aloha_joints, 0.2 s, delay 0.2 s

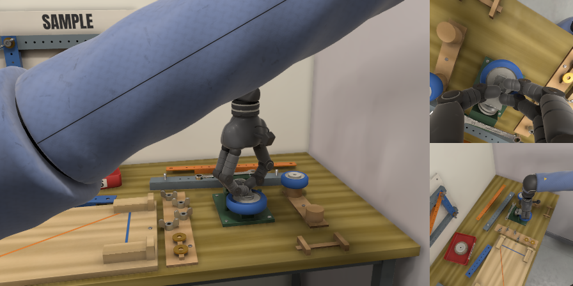R joints 23 121 -30 120 -71 22 5, 419 -707 71, 1 0 -100, -26 97 0, 0, tips 0 -12 158, 15 12 160, -15 7 159. Torso joints 466. Base. Camera -316 -415 434, 91 -28 -30, -30 -95 -2
[0.404, 2.112, -0.528, 2.102, -1.239, 0.379, 0.093, 0.00, 0.000, -0.012, 0.158, 0.015, 0.012, 0.160, -0.015, 0.007, 0.159, 0.466, 0.000, 0.000, 0.000]

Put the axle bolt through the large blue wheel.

[0.447, 2.074, -0.533, 2.094, -1.300, 0.347, 0.858, 0.00, 0.000, -0.011, 0.157, 0.015, 0.007, 0.158, -0.015, 0.006, 0.159, 0.466, 0.000, 0.000, 0.000]
